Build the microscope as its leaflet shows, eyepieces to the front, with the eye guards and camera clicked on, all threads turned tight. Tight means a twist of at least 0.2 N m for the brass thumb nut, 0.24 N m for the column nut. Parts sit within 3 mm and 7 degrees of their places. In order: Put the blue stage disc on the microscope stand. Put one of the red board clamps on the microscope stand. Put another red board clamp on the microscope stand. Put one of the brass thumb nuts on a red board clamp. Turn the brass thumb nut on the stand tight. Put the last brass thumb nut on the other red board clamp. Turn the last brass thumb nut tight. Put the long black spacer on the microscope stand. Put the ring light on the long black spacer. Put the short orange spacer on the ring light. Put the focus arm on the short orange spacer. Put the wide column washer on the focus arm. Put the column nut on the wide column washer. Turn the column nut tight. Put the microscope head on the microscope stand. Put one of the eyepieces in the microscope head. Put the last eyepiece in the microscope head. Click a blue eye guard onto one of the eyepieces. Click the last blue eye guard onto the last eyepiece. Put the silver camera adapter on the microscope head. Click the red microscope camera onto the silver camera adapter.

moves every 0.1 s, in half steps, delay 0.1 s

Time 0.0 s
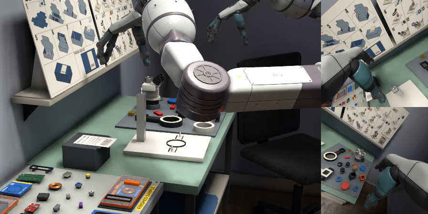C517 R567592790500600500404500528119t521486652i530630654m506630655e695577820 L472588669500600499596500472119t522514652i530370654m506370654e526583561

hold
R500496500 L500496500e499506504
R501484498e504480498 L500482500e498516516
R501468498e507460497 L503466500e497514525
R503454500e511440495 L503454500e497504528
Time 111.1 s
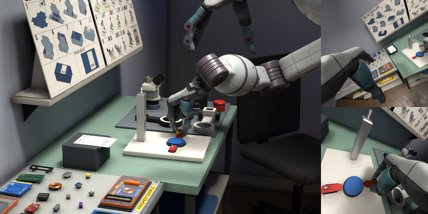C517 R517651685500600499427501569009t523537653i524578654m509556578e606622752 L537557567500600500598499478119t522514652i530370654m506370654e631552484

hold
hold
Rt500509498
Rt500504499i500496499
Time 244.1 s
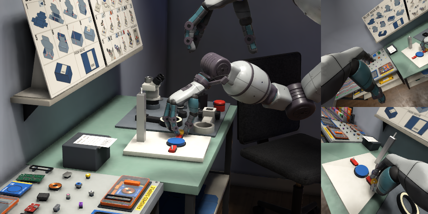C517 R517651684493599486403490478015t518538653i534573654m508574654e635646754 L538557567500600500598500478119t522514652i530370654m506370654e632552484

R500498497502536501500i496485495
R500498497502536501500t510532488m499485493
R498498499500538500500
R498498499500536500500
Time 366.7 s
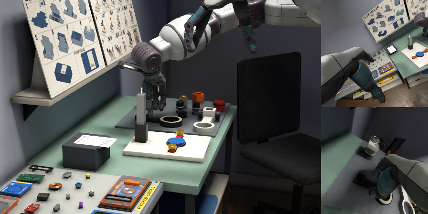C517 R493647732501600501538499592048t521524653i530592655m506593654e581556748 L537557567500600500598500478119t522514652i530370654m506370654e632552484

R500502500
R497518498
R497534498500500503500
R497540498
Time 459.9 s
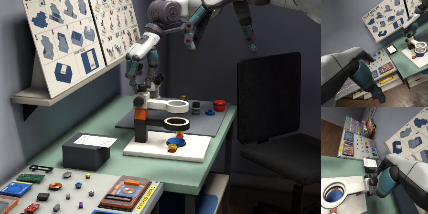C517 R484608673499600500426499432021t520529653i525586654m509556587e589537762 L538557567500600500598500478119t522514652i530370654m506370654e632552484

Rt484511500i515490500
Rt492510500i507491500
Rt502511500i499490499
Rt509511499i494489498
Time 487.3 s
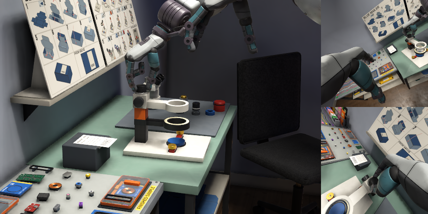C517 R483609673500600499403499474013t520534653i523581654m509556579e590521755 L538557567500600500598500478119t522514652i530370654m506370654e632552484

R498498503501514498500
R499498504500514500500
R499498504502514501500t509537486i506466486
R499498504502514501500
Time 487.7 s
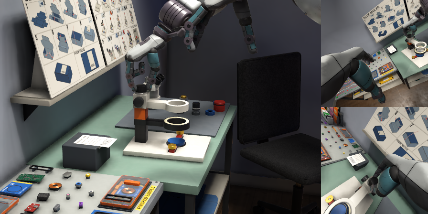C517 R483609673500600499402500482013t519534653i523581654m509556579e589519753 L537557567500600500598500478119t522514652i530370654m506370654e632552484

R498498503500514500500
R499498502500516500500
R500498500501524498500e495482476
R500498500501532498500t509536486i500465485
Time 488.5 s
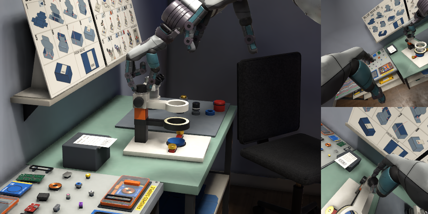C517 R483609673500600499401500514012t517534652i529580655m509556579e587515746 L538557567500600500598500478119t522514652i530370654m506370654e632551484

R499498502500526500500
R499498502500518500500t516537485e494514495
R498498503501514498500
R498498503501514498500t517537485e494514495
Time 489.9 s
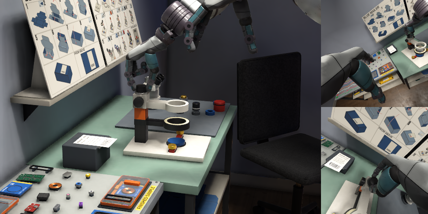C517 R483609673500600499406500533015t521532653i529580655m509556579e586517743 L538557567500600500598500478119t522514652i530370654m506370654e632552484

R500490500
R500478500t500500499i500501500
R500462500t500497500i500504500
R500450500t501492500i497509500m500499506e510474500
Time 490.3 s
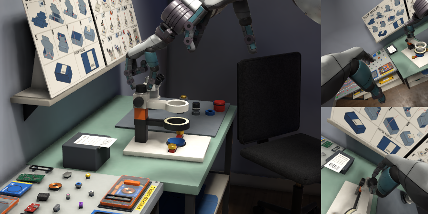C517 R483607673500600499406500534018t521531653i529582655m509556579e586516743 L537557567500600500598500478119t522514652i530370654m506370654e632552484

R500454500t501494501i496507500m500500507e512474501
R501474498t500497500i495504500m500500507
Ri496500500m500500507
R500502500t500501500i497500500m500499506
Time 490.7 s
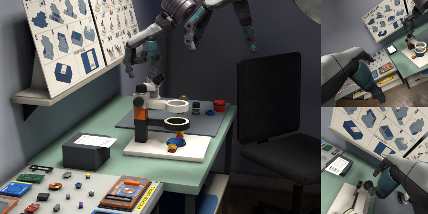C517 R484598673500600499406500534028t521524653i525590655m509555586e588512744 L538557567500600500598500478119t522514652i530370654m506370654e632552484

Rm500499505
Ri499502500
Rt500492502i501511502m499500512
Rt500479502i502523502m497515539
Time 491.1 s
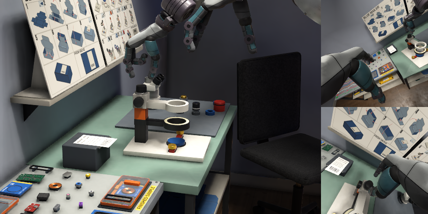C517 R483599673500600499406500534026t521525653i522591655m509554592e588512743 L537557567500600500598500478119t522514652i530370654m506370654e632552484

Rt500468500i506532499m496541555
Rt500470497i507526497m498565545
Ri505515496m500558521
Rm501536504
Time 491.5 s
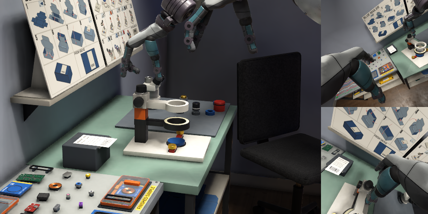C517 R484599673500600499406500534095t521493654i528624655m505593651e588512743 L538557567500600500598500478119t522514652i530370654m506370654e632552484

Rm500515499
hold
Rm500502500
R499500502t500505501i501502499m500498500
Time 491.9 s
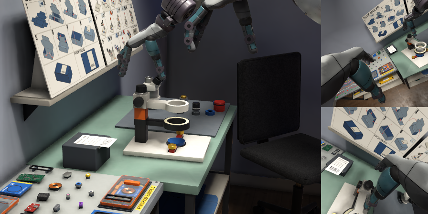C517 R484598673500600499406500534119t521486652i529625655m506630654e588512743 L538557567500600500598500478119t522514652i530370654m506370654e632552484

R502494518500496500500t500509501i501499499m500494500
R502488541500490500500t500509501i500499499
R505488568500480500500m500494500e533500568
R507494586500470500500i500504498m500494500e541506584
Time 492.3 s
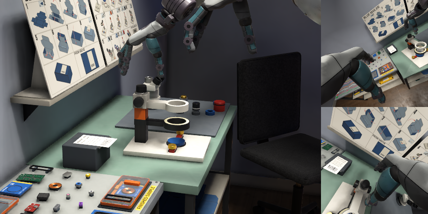C517 R484597678500600500404500529105t521496653i530618657m506624654e589512747 L537557567500600500598500478119t522514652i530370654m506370654e632552484

R509502607500456500500i500505498e553522607
R508508619497446500500t500501500i500508498m500499500e562538619
R508514619497442500500t500507501i500505498m500498500e561548610
R508514609498444499500t500500501i500508498m500500501e555554594
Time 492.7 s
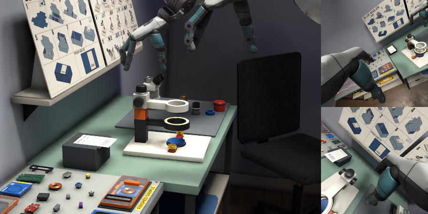C517 R485598700499600500400499497103t521497653i529622656m506620654e599515767 L538557567500600500598500478119t522514652i530370654m506370654e632552484

R508512602498446499500t500498500i500501499e546564580
R507512593497446500500i500497499e543582573
R507514593499444502500e533608563 Le494506501
R506518598500442500500i500498500m500501499e522626548
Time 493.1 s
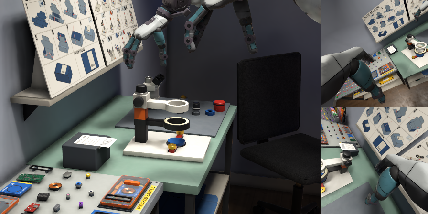C517 R487600720499600500409499460103t521497653i529621655m506620655e609528784 L538557567500600500598500478119t522514652i530370654m506370654e632552484

R505514602498442499500t500511501i500495501m500496499e515622531
R508520609498440499500t500501500i500498500m500500499e502612511
R509526617498436499500t500498500
R507528623498436499500m500502500
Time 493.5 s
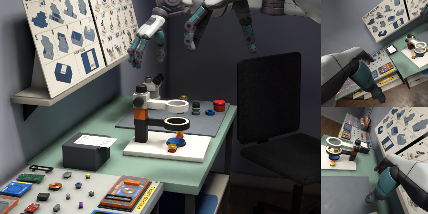C517 R489604742498600499433498426097t521501654i529618655m506618654e613552791 L538557567500600500598500478119t522514652i530370654m506370654e632552484

R507528621500440497500
R508530612500448497500
R506530598501460498500e449504451
R505532575501474498500e459500458
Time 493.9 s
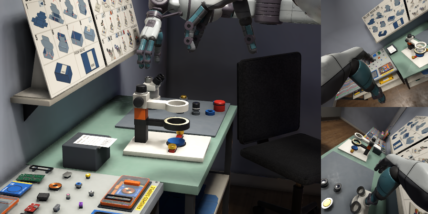C517 R490609764498600498464497407102t521497654i529619654m506620654e607561786 L538557567500600500598500478119t522514652i530370654m506370654e632552484

R504534550
R503530527
R500516510
hold
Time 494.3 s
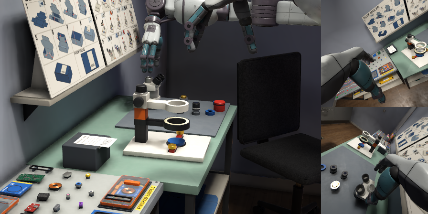C517 R491616775499600497475497403102t521497654i529619654m506620654e601562780 L537557567500600500598500478119t522514652i530370654m506370654e632552484

hold
hold
R502516501501498498500
R503532502
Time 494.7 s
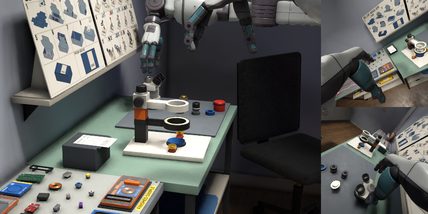C517 R491616776499600498474498403102t521497654i529619654m506620654e601562780 L538557567500600500598500478119t522514652i530370654m506370654e632552484

R502552501501498498500
R500558500
R498558499
R500550500
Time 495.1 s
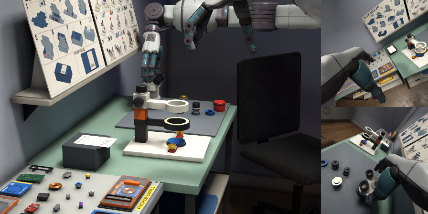C517 R491626776500600499476499403102t521497654i529619654m506620654e600566778 L538557567500600500598500478119t522514652i530370654m506370654e632552484

R500538500
R500528500
R500516500
hold
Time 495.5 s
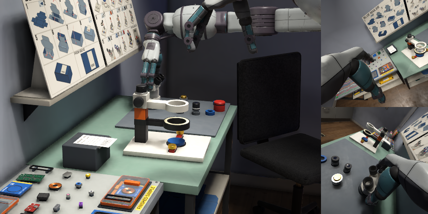C517 R491634776500600499476499403102t521497654i529619654m506620654e599571776 L538557567500600500598500478119t522514652i530370654m506370654e632552484

hold
hold
Rt500502499i500496500m500496500
Rt500503499i500494500m500494500
Rt500504499i500494500
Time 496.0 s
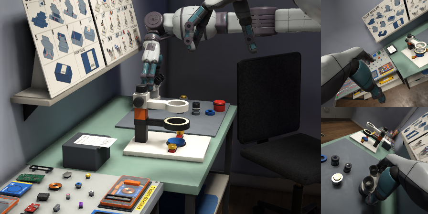C517 R491634776500600499476499403098t521498653i529616654m506617654e599571776 L538557567500600500598500478119t522514652i530370654m506370654e632552484

Rt500506500i500494500m500495500
Rt500507500i500494500m500495500
Rt500507500i500494500m500495500
Rt500501500i501500500m500495500
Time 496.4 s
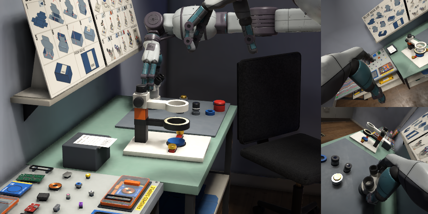C517 R491634776500600499476499403085t521505653i529610654m506611654e599571776 L538557567500600500598500478119t522514652i530370654m506370654e632552484

Rt500508501i500495501m500498501
Rt501524500i500485500m500494500
Rt502539497i500475499m500488499
Rt503542495i500472498m500486498
hold
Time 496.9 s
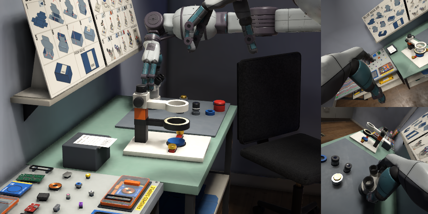C517 R491634776500600499476499403082t521508654i530609655m506610655e599571776 L538557567500600500598500478119t522514652i530370654m506370654e632552484

Rt503540494
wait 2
R500488500e504488505
R501472498e506480509
R501452498
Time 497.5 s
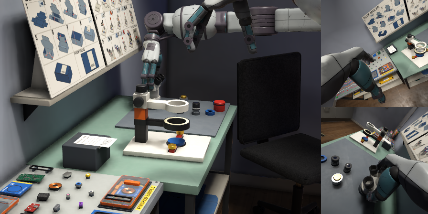C517 R491634776500600499476499403081t521508653i530609655m506610655e599570777 L537557567501600500598499478119t522514652i530370654m506370654e632552484

R501434491
R507424473
R511422451
R516426430e531476535
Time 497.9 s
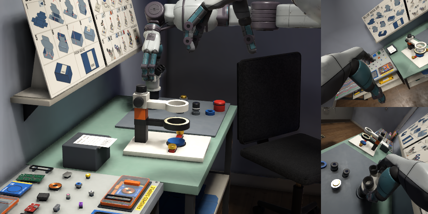C517 R492622773500600499476499403081t521508653i530609655m506610655e602566780 L537557567501600500598499478119t522514652i530370654m506370654e632552484

R518434417e531474532
R520440404e526478526
R522446398e519484518
R522450395e515482513
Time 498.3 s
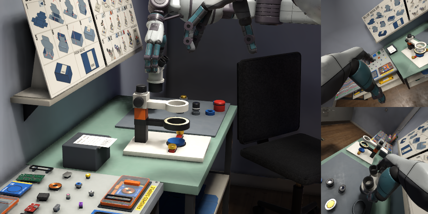C517 R495610755500600500476500403081t521508653i530609655m506610655e607561786 L537557567501600500598499478119t522514652i530370654m506370654e632552484

R522454395e511484508
R522458395e503484502
R522460395e501486498
R523462393499500502500e494484495
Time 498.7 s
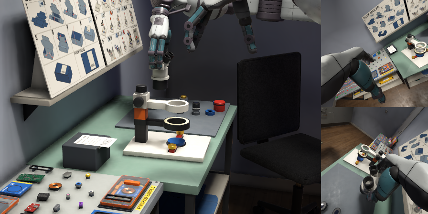C517 R500602734500600499475499403081t521508653i530609655m506610655e609558788 L537557567501600500598499478119t522514652i530370654m506370654e632552484

R524464392e493488493
R524466392e485486487
R522466390e483484483
R524472392e478484479
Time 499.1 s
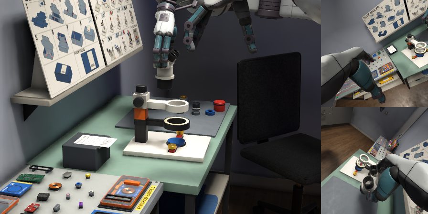C517 R504596712499600499475499403081t521508653i530609655m506610655e607555786 L537557567501600500598499478119t522514652i530370654m506370654e632552484

R524470392e478484476
R524474392e475484472
R522474390e473482469
R523480396e473484469
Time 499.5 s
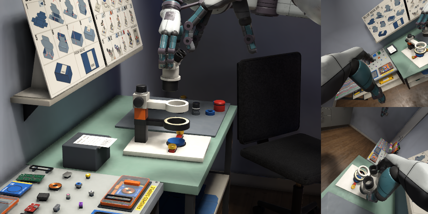C517 R508591690499600499475499403081t521508653i530609655m506610655e602552781 L537557567501600500598499478119t522514652i530370654m506370654e631552484

R522486405e475490470
R518490417e478492472
R513496431e482494474
R509510453e487500481
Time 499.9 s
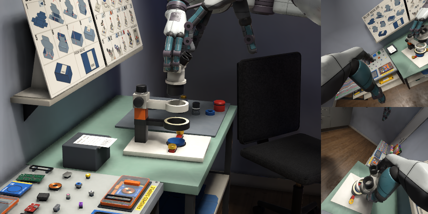C517 R512590671499600499475499403081t522508653i530609655m506610655e597549775 L537557567501600500598499478119t522514652i530370654m506370654e631553484

R505520476e493508490
R503516492e500508500
Re502506504
R502494501499500502500
